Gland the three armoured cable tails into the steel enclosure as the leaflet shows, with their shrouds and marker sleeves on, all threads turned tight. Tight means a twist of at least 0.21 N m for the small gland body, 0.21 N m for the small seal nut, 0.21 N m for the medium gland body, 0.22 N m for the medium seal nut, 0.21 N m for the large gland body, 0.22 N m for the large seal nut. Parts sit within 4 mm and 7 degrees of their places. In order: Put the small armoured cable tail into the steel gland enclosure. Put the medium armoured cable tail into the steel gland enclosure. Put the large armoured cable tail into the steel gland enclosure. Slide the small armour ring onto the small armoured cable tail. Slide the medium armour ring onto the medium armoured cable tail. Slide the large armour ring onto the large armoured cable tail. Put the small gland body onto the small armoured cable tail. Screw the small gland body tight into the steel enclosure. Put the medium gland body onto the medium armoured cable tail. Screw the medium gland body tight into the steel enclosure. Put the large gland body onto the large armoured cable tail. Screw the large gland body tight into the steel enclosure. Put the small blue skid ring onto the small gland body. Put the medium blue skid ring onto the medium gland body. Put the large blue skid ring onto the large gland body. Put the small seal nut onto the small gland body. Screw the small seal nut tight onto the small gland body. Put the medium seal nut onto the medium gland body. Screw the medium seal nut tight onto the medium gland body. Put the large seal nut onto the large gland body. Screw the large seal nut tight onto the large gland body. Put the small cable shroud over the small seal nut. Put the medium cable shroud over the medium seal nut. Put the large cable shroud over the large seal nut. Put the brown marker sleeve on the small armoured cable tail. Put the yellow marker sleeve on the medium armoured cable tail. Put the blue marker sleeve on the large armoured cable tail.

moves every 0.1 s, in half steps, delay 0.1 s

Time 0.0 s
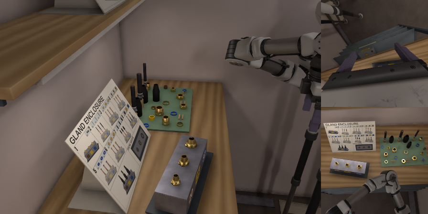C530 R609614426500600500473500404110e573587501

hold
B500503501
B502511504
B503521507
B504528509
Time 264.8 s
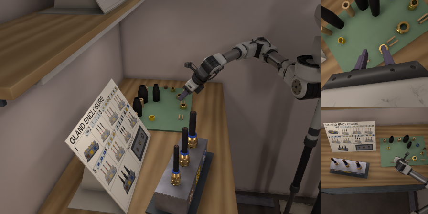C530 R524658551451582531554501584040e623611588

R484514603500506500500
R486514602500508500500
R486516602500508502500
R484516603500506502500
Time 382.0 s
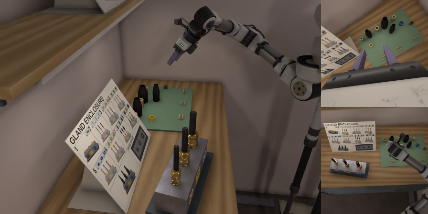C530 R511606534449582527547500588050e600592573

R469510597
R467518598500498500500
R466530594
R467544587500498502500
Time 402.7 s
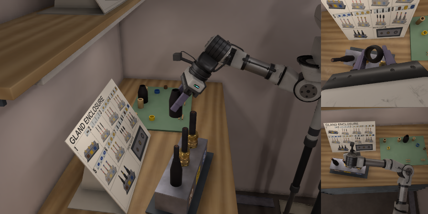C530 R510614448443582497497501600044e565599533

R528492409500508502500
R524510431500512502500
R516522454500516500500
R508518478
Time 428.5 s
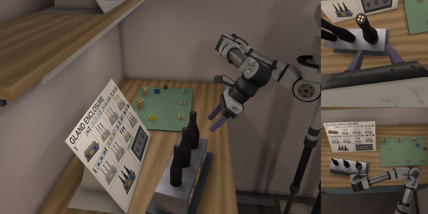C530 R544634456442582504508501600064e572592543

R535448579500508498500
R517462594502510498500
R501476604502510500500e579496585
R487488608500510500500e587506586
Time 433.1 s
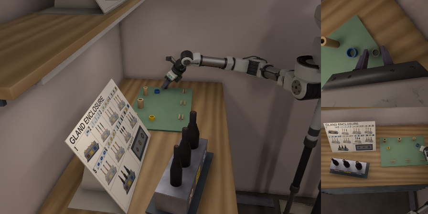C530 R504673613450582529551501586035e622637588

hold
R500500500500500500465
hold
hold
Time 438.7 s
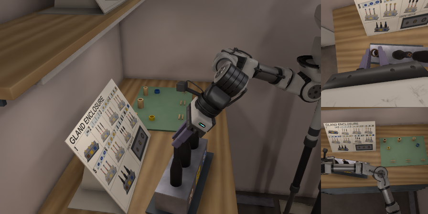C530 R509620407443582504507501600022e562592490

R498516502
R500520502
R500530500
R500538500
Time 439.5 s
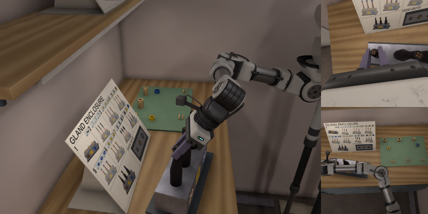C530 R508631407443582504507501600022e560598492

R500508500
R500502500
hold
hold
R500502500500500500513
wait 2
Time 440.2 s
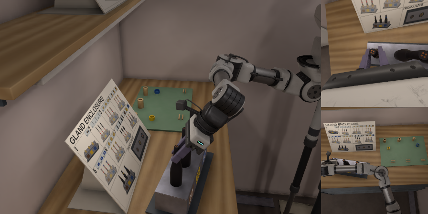C530 R508633407443582504507501600022e560599492

hold
hold
hold
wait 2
R520486498
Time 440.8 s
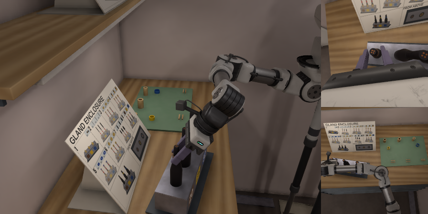C530 R508634407443582504507501600035e560599492

R542468498
R546438506e507474503
R540418517500502500500
R528422544500504498500
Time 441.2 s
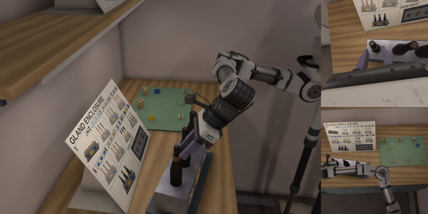C530 R515627408443582504507501600035e561595493

R515438568500504498504
R500466589502504500500
R490490601502504500500
R485504605500504500500
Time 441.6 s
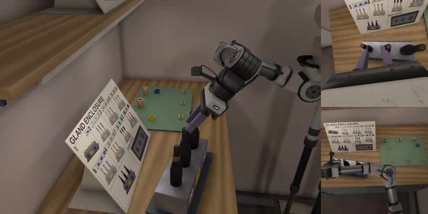C530 R519613421443582505510501600035e563589504

R483508605500504500500
R482510603500504498500
R482510603500504498500e518520584
R482510603502506500500e521522582
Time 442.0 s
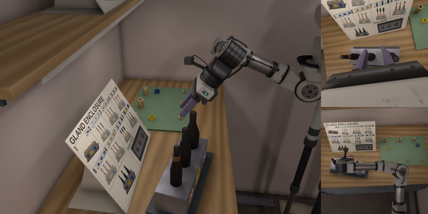C530 R515615443443582506512501599039e565591524

R482508603
R482508603500504500500
R482510603500504500500
R482512603500504500500
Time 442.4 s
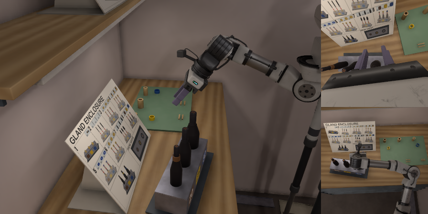C530 R511616466443582508516501599039e570595542

R482512601500504500500
R480518601500504500500
R478524600502504500500e537532556
R475534596502504500500e534540551
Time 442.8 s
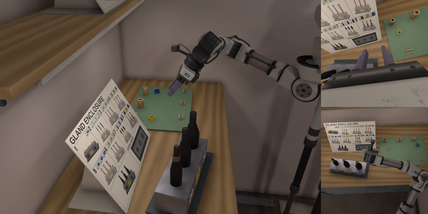C530 R507619487443582510518501598039e579600557

R474544590500504500500
R473554584500504500500
R472560578
R468568571500502500500
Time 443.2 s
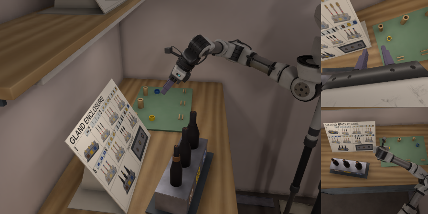C530 R501628507444582512521501598039e586609568

R467576563
R469584552500502500500
R468588545
R468592536
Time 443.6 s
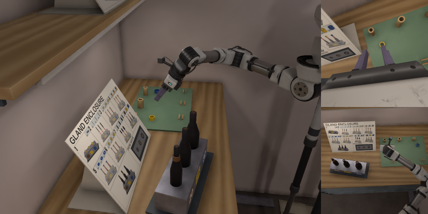C530 R494644521444582512522501597039e590618573

R469590530
R474576523
R481556516500502500500
R491530508
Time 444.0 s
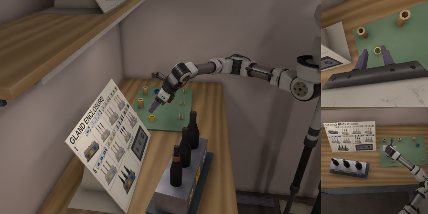C530 R487663527444582512523501597039e591628573

R496510503
hold
hold
hold
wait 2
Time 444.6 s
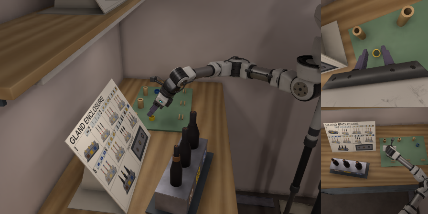C530 R486667528444582513523501597039e591630573

R502514500
R502528500
R500530500
R500524500
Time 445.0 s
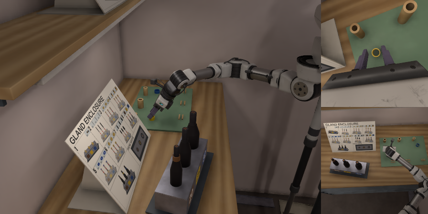C530 R486671528444582513523501597039e591632573

R500518500
R500512500
hold
hold
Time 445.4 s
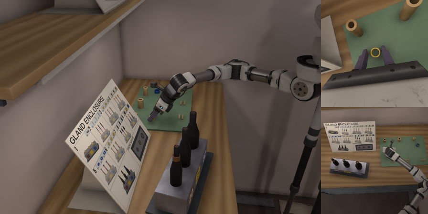C530 R486674528444582513524501597039e592634573

R500500500500500500461
hold
hold
hold
hold
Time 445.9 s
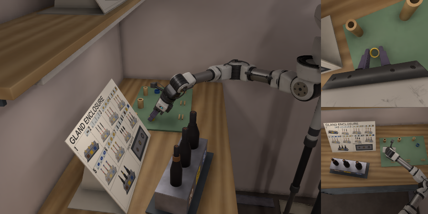C530 R486674528444582513524501597026e592634573

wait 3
R505480485
R512460467
R517440450500498500500
R521432439
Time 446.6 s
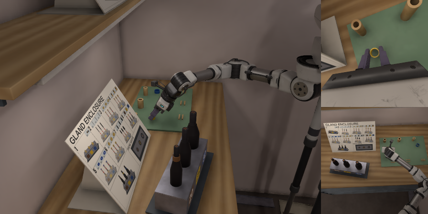C530 R487670525444582513523501597025e591632572

R522428431500498500500
R521430427
R523434427500498500500
R523436425500496500500
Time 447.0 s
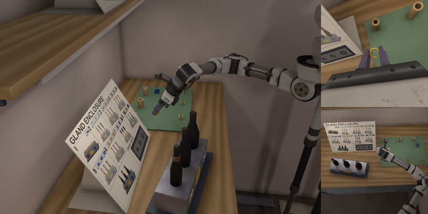C530 R492655511444582512522501598025e585624568

R522440421500494500500
R522442419
R521446417500496500500
R521448415500494500500
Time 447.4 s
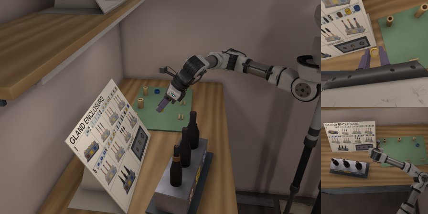C530 R497642494443582510519501598025e578616561

R523448414500494500500
R523448414500494500500
R523448414500494500500
R523450414500494500500
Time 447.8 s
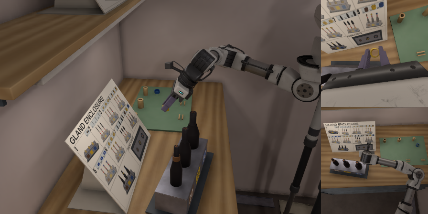C530 R502630476443582508515501599025e571607550

R523450412500494500500
R522454411
R524464410500496500500e476474425
R527478405500496500500e478484425
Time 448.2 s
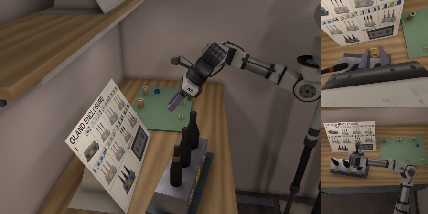C530 R508620457443582506511500599025e566599536

R529492403500496500500
R530504407500496500500
R525512424
R518514444
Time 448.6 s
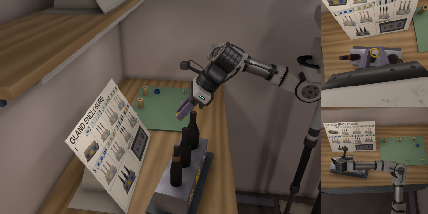C530 R514618437443582505508500600025e562596519

R509510470
hold
R500500500
hold
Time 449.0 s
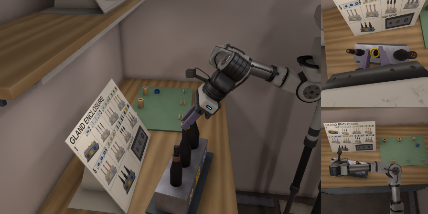C530 R516620429443582504508500600025e561596513

hold
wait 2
R500504502
R500508502
R498514502
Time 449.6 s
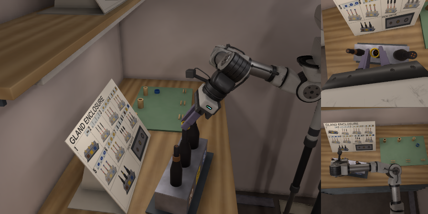C530 R516620430443582504508500600025e561596513

R498520502
R500530502
R500538500
R500540500
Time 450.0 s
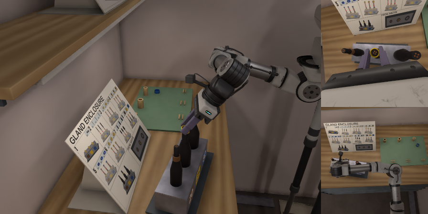C530 R516625430443582504508500600025e560598514

R500540500
R500532500
R500520500
R500510500
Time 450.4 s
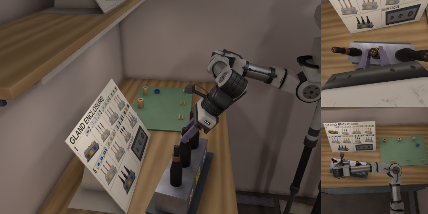C530 R516633430443582504508500600025e560602515

hold
hold
R500502498500500500514
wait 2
R500502500
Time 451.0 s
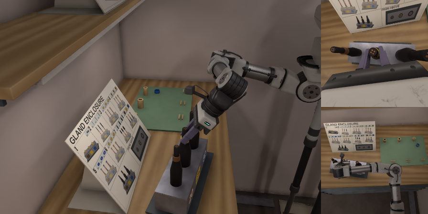C530 R516633430443582504508500600029e559603515

hold
hold
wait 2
Re502490502
Re509466504
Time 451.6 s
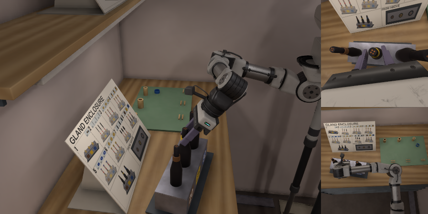C530 R516633430443582504508501600039e559603515

R500498500e518442507
Re521436506
Re523438504
R498500502e525442502
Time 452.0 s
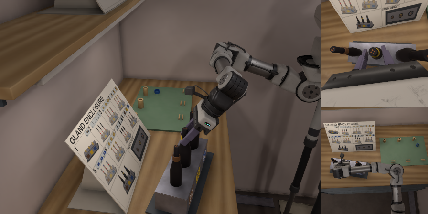C530 R516633430443582504508500600039e562592516

Re518460501
R500498500
hold
hold
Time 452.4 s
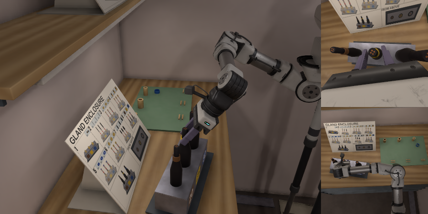C530 R516633430443582504508500600039e566584516

R524490500e493516507
R551480503e486534515
R573474521e493528528
R581472542500502500504e508504543
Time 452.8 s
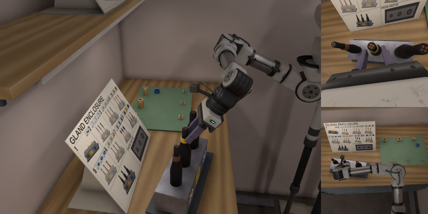C530 R522631430443582504507501600039e565587517

R577476563
R565484577500504500500
R539498592500506498500
R515510603500506498500
